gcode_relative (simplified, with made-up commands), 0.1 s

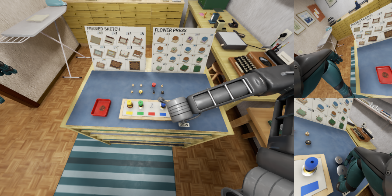R 358 -282 929, 0 0 -100, 30 -95 0, 19, tips 17 23 107, 17 70 108, 6 44 64, -10 42 57. L 560 272 1213, 0 0 -100, -100 0 0, 96, tips 15 12 123, 21 -106 124, 4 -106 125, -13 -107 122. Base. Head -24 58. Camera 223 -28 1430, 49 -22 -85, -41 -91 0

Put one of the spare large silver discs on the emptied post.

T1 G91 G1 X8.0 Y9.4 Z4.0 A-0.1 B0.0 C4.2 S4.1
